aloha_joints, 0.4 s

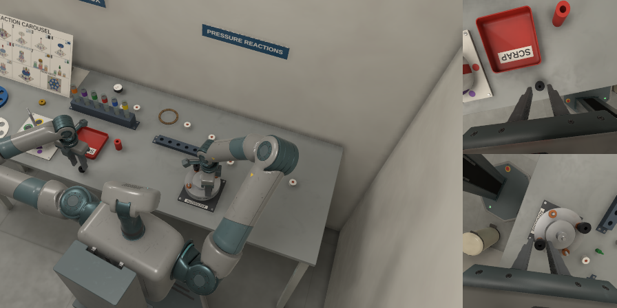R joints 138 11 -132 127 -58 44 150, 429 -52 115, 1 -1 -100, 92 40 0, 37. L joints 106 103 -100 140 92 -96 42, 296 486 55, 0 0 -100, 8 -100 0, 40. Torso joints 585. Base. Camera -333 -439 1623, 52 21 -83, 46 -89 6
[1.856, 1.794, -1.752, 2.450, 1.603, -1.681, 0.740, 0.31, 2.412, 0.188, -2.308, 2.217, -1.012, 0.775, 2.621, 0.29, 0.585, 0.000, 0.000, 0.000]

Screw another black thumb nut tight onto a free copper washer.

[1.856, 1.794, -1.751, 2.450, 1.604, -1.682, 0.739, 0.31, 2.292, 0.281, -2.165, 2.219, -1.140, 0.931, 1.875, 0.32, 0.585, 0.000, 0.000, 0.000]
